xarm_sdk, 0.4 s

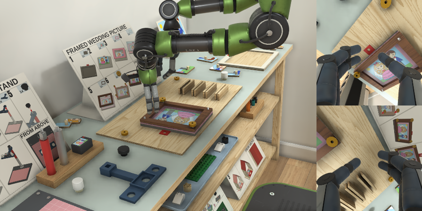R 560 41 129, 41 -2 -91, 81 -46 37, 32, tips 0 -25 145, 12 24 146, -12 24 147. L 462 294 113, -6 5 -100, 63 -78 -7, 32, tips 0 25 145, 12 -24 147, -12 -23 147. Base. Camera -168 1282 684, 47 -77 -44, -87 -49 -8
right.set_servo_cartesian([560.3, 41.3, 129.4, 157.9, -9.9, 64.3])
right.set_gripper_position(219)
right.move_thumb(0.0, -25.4, 145.1)
right.move_index(11.5, 24.2, 146.5)
right.move_middle(-11.5, 24.3, 146.6)
left.set_servo_cartesian([461.6, 293.7, 112.8, -175.8, 1.1, 39.0])
left.set_gripper_position(214)
left.move_thumb(0.0, 25.4, 145.2)
left.move_index(11.5, -23.5, 146.8)
left.move_middle(-11.5, -23.4, 146.6)
base.move(0.0, 0.0, 0.0)

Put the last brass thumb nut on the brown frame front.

right.set_servo_cartesian([580.5, -16.3, 101.3, 148.7, -0.5, 107.8])
right.move_thumb(0.0, -24.9, 145.1)
right.move_index(11.5, 23.9, 146.4)
right.move_middle(-11.5, 23.9, 146.5)
left.set_servo_cartesian([542.6, 330.9, 69.6, -179.0, 0.0, 74.2])
left.set_gripper_position(215)
left.move_thumb(0.0, 25.0, 145.1)
left.move_index(11.5, -24.1, 146.7)
left.move_middle(-11.5, -23.5, 146.6)
base.move(-0.1, 0.1, 0.0)
